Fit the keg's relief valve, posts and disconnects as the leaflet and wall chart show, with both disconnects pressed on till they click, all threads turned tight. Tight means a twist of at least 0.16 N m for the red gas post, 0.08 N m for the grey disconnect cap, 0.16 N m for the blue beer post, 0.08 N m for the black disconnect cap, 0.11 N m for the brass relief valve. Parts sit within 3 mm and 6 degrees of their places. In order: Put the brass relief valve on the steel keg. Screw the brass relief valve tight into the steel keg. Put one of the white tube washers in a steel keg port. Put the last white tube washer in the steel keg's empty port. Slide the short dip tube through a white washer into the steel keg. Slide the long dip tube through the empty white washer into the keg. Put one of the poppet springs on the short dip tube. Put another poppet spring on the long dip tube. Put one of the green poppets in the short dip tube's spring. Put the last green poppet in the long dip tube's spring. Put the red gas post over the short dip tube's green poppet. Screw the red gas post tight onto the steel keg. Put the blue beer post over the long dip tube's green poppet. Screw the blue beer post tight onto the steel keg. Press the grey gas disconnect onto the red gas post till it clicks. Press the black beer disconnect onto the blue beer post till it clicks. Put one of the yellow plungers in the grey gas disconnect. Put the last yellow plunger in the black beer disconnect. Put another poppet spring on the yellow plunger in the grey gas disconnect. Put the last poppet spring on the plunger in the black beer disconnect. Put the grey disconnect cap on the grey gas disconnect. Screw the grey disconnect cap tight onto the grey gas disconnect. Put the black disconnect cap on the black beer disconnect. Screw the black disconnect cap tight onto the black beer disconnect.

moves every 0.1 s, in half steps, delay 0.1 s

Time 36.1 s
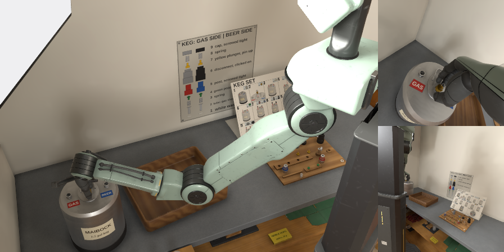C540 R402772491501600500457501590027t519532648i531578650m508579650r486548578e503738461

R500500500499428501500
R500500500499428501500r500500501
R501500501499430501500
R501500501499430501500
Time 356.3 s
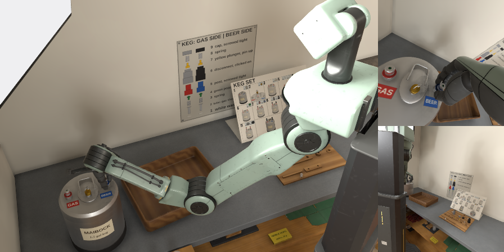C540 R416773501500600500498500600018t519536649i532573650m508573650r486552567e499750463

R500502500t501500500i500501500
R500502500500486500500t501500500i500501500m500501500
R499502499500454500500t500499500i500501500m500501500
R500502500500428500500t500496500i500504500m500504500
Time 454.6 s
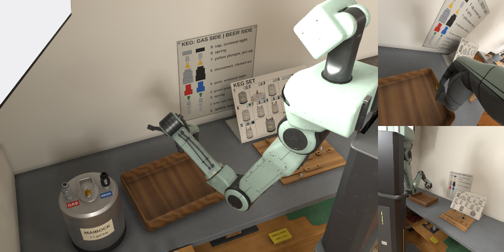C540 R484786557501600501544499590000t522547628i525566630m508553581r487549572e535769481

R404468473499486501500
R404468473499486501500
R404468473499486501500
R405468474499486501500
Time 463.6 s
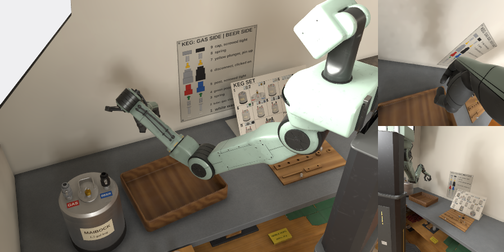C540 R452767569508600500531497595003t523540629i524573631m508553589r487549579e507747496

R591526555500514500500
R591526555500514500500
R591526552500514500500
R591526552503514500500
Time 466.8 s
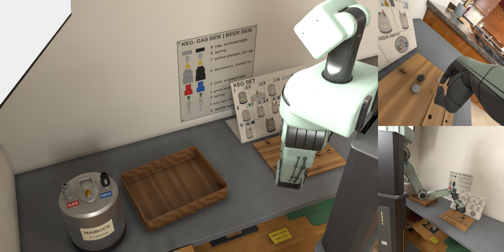C540 R629817598499600500593501536003t523540629i524573631m508553589r487549579e581768500

R507532498
R497516500
hold
hold
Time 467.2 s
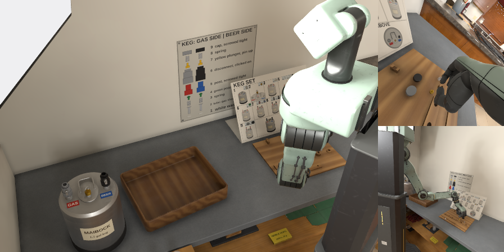C540 R633824598500600500594500535003t523540629i524573631m508553589r487549579e583768500

hold
hold
R499520499
R499538499
R497544500
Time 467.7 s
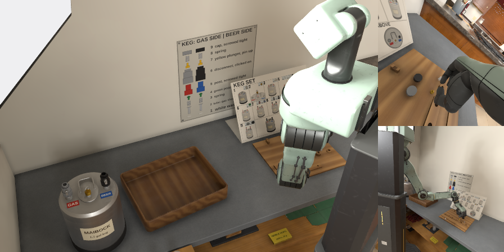C540 R633828597500600500594500535003t523540629i524573631m508553589r487549579e583768500

R499540501
R500530500
R500518500
R500508500
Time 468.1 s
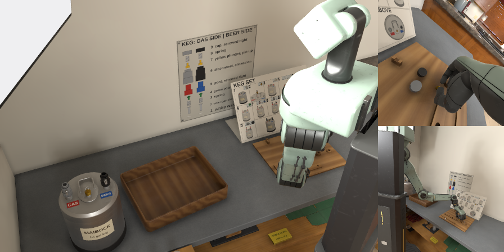C540 R633835598500600500594500535003t523540629i524573631m508553589r487549579e583767501

hold
hold
Rt499502500i500498500
Rt500505500i501495500
Rt500505500
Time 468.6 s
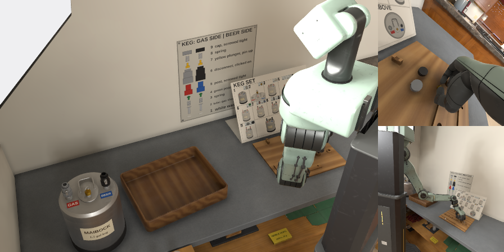C540 R633836598500600500594500535002t522541629i524572631m508553589r487549579e583767501

Rt500504500i500495500
Rt500503500i500495500
Rt500503500i501495500
Rt500500499i500499499
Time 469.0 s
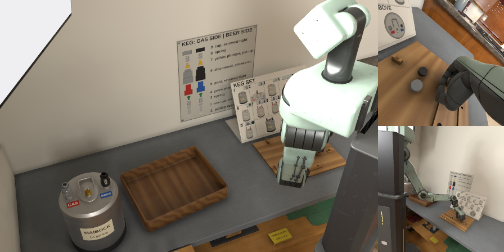C540 R633836598500600500594500535000t522546629i525566631m508553589r487549579e583767501

Rt500501498i500499498m500500497r500500497
Rm500500496r500500496
Rt501504499i501497499
Rm500500496r500500497
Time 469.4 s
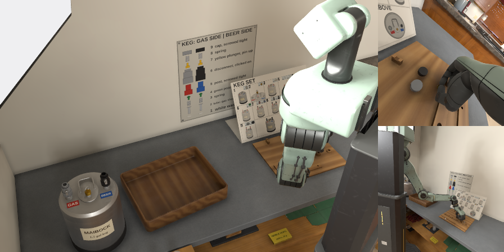C540 R633836598500600500594500535000t522546628i525565630m508553586r487549576e583767501

Rm500500496r500501497
hold
Ri500497499m500500498r500501498
R500498500t500502499
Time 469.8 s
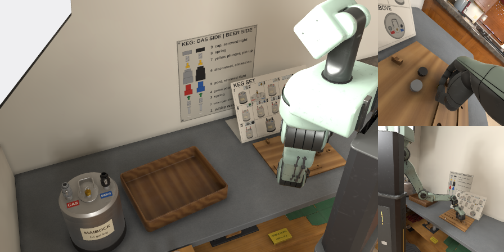C540 R633836598500600500594500535000t522546629i525565631m508553582r487550573e583767501

R499492499
R493474496
R480458493500496500500
R448458483500490500500
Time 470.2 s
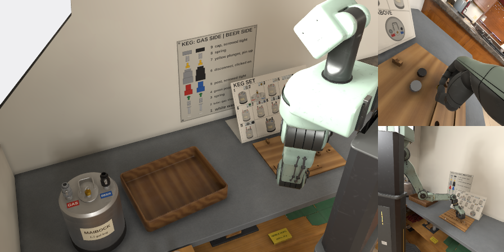C540 R631830597500600500593500536000t522546629i525565631m508553581r487550572e581769499

R416466473500484500500
R402472468497480500500
R399472469497480500500
R399472469499480501500
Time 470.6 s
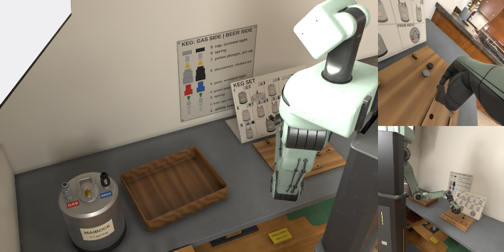C540 R613824591501600500589499547000t522546629i525565631m508553581r487550572e576773490

R402474468499478501500
R401474470499478501500
R401472470499480501500
R399472469499480501500
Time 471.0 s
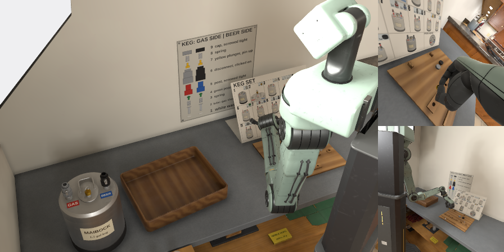C540 R591818584501600500580499560000t522546629i525565631m508553581r487550572e570776479

R401474467499480501500
R402474468499480501500
R401474470497480503500
R401472470497478503500
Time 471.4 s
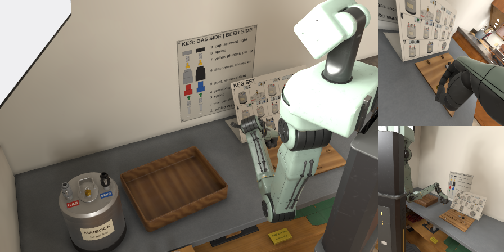C540 R567811577501600501569499573000t522546629i525565631m508553581r487550572e567778471

R401472470499478501500
R399472469499480501500
R399472469497480503500
R399472471497480503500
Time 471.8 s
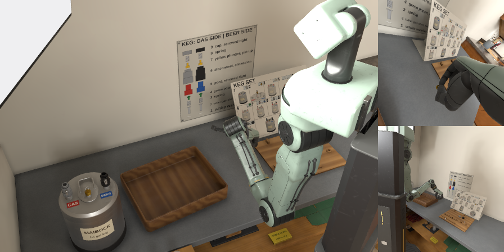C540 R547805570501600501558499582000t522546629i525565631m508553581r487550572e565778469

R399472471499480501500
R399472469499478501500
R399472469499478501500t501503499
R401472467499480501500
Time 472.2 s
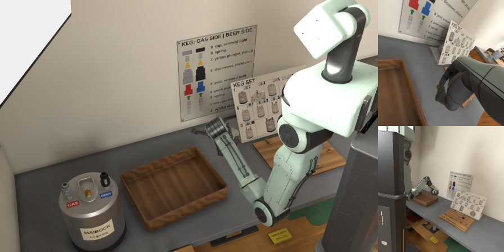C540 R522798562501600501542499591000t522546629i525565631m508553581r487550572e559777470

R401470467499480501500
R402468466497478503500
R403466461497478503500
R406466458499480501500
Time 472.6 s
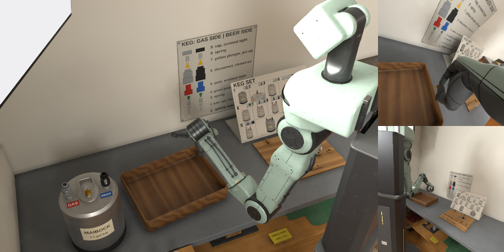C540 R504792556501600500530499596000t523546629i525565631m508553581r487550572e554776472

R407464457499480501500
R408464453499480501500
R411462452499480501500
R414460449499478501500
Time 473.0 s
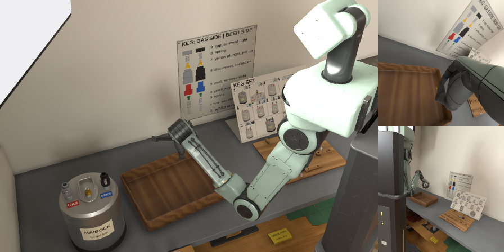C540 R483784545501600501515499599000t523546629i525565631m508553581r487550572e544774474

R415460448499478501500
R415460448499480501500
R415458448499480501500
R416458446497480500500
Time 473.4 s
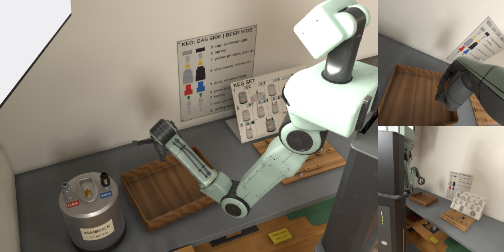C540 R464775534500600501499499600000t523546629i525565631m508553581r487550572e532770474

R416460446497480500500
R416460446499480501500
R416460446499480501500
R416460446499478501500
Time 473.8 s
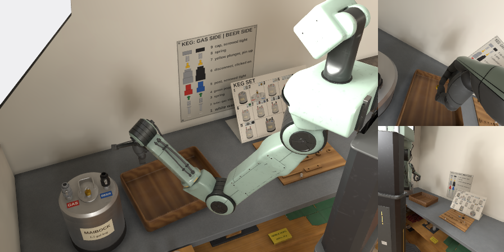C540 R443765520501600500482500598000t523546629i525565631m508553581r487550572e516762472

R418458448499478501500
R418458448500480503500
R418460448501480501500
R425464452500482500500
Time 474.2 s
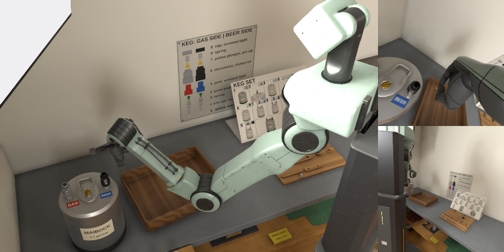C540 R427757510501600500468500595000t523546629i525565631m508553581r487550572e506755469

R437472459499486501500
R465496476499490501500
R490516493500496503500
R501516501
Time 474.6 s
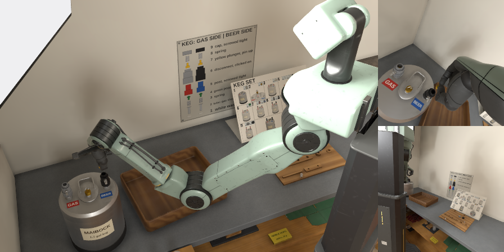C540 R415753502501600500459500591000t523546629i525565631m508553581r487550572e498748466

hold
R500500500m500500501r500500501
hold
hold
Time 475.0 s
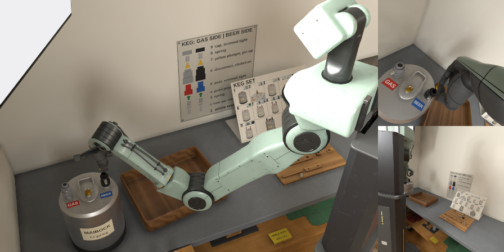C540 R415755502500600500459500591000t523546629i525565631m508553582r487550573e499750466

hold
hold
R504510498504500496500
R505520497507500490500
R505522497507500493500
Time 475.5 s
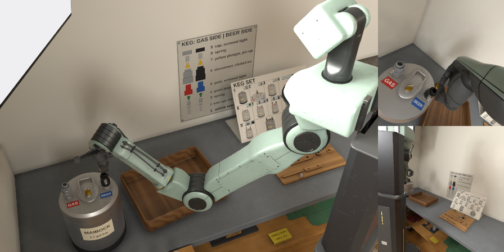C540 R416757502504600503459499591000t523546629i525565631m508553582r487550573e499750465

R501518499504500496500
R501510501
hold
hold
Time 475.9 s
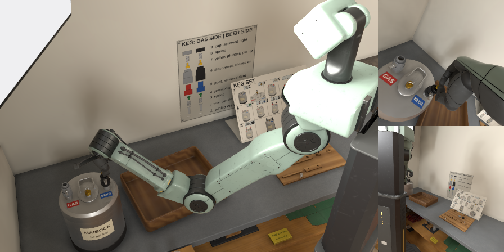C540 R417759502506600505459498591000t523546629i525565631m508553582r487550573e500751465

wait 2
R501504499
R501510499
R501512499
R500512500
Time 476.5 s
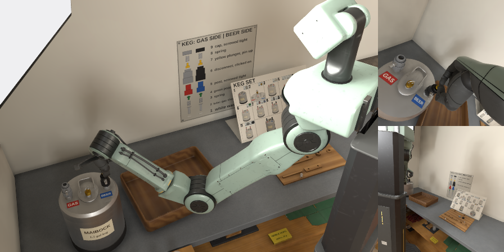C540 R417760502506600505459498591000t523546629i525565631m508553582r487550573e501751464

R500510500
R500510500
hold
hold
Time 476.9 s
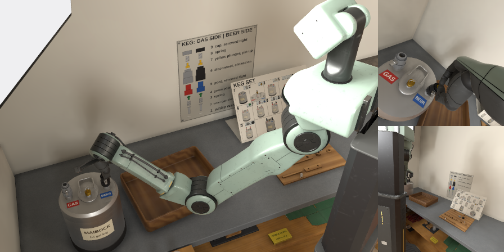C540 R417763502506600505459498591000t523546629i525565631m508553582r487550573e502752464

hold
hold
Rt500502499i500498499
R500500500t500501500i500499500
Rt500499500i500501500
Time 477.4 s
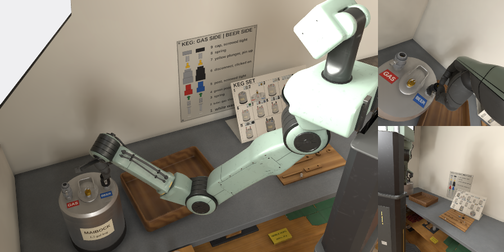C540 R417763502506600505459498591000t523546629i525565631m508553582r487550573e502752464

hold
Rt500498500i500502500
Rt500496500i499505500m500500503r500499503
Rt500494500i499507500m500499504r500499505
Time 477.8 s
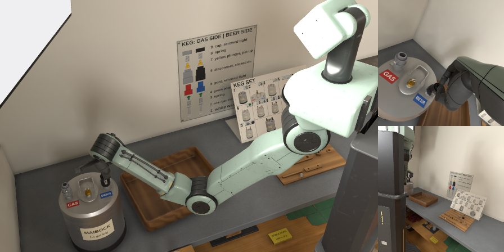C540 R417763502506600505459498591000t522545629i525566631m508553582r487550573e502752464

Rt500496500m500499504r500499505
Rm500499504
Rm499500503r500500502
hold
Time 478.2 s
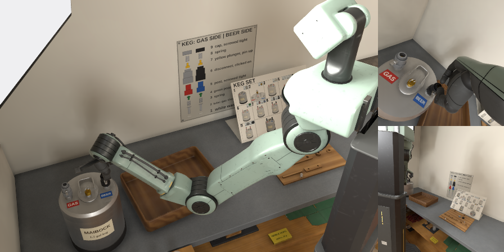C540 R417763502506600505459498591003t522540629i524573631m508552587r487549578e502752464

Rm500501501
Rm500501501
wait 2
R516488506t500499499i500501499
R535480515
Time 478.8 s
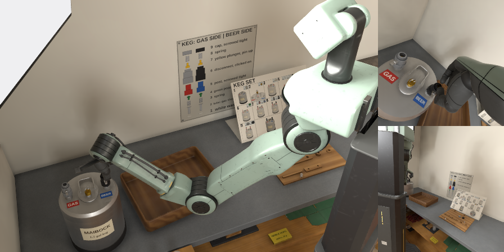C540 R417763502506600505459498591004t522540629i524573631m508552589r487549579e502752464

R561494528t500499500
R584514538499502501500
R596522540
R596524540
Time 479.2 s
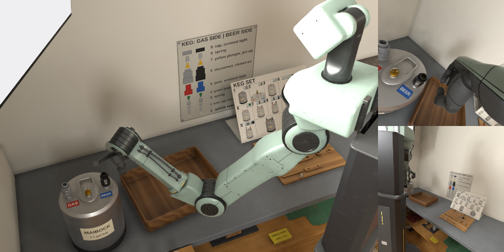C540 R435763510504600504460498591005t522539629i524574630m508553589r487549579e513761468

R594524542
R594524542
R594524542499502499500
R594524542
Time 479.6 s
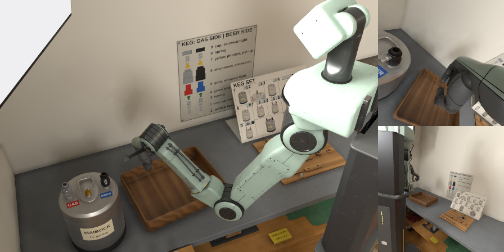C540 R456769519504600504460498592005t522539629i524574630m508553589r487549579e530770470

R594524542
R593524540
R594522539500502500500
R596522540
